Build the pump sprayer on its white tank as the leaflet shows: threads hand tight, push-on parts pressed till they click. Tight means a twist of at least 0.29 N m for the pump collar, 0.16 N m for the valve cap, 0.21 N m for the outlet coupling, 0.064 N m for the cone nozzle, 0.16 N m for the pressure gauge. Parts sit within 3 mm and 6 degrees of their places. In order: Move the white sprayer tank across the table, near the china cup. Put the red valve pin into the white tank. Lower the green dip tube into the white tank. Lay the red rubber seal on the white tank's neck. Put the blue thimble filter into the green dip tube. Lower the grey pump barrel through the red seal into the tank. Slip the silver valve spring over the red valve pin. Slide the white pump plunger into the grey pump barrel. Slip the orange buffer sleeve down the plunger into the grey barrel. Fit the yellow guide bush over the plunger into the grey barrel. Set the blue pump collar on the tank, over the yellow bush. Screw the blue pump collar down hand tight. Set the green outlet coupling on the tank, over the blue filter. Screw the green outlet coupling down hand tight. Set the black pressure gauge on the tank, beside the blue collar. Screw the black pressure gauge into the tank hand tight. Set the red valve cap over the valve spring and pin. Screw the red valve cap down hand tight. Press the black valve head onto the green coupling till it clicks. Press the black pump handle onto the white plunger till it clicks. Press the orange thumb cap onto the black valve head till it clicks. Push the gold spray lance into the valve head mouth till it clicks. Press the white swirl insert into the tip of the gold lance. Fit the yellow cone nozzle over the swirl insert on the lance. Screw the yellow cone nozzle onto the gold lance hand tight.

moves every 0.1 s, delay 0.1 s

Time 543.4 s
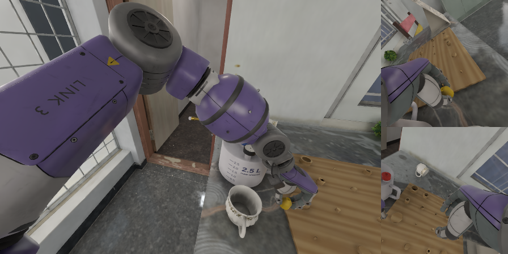C531 R613533274500600500550500587036t515521624i524572625m506572626r490540566e613518187 L570591294500600500402500520017t515469624i524437625m506438625r490458556e486501306 E530531

hold
hold
hold
hold
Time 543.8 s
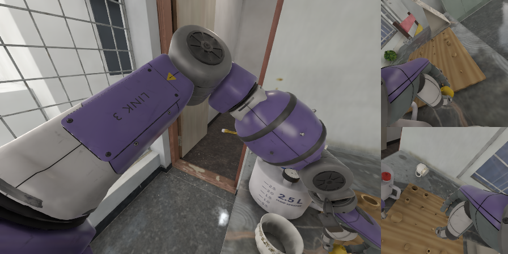C528 R620534253500600500564500577036t515521624i524572625m506572626r490540566e604519166 L581592279500600500407500537017t515469624i524437625m506438625r490458556e501502306 E540528

hold
hold
R498500506t500497501i500504501m500504500 L496496503498499499500
R496501513500499500500t500493501i500507501m500507500 L492491506496498498500
R493502521i500506500 L486486511494497496500
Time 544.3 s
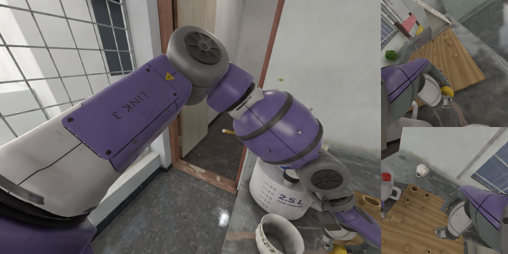C528 R620534254500600500564500577040t515519624i524574626m506574626r490540566e605519167 L580591280501600498407502536017t515469624i524437625m506438625r490458556e499502307 E540528

R490503528500499500500t500496500 L481481515492495495500e465497519
R486503537500498500500 L475474519489494494500e452503525
R482504544500497500500 L471470523486493492500e440512529
R479504548 L470469526485492491500e435521527
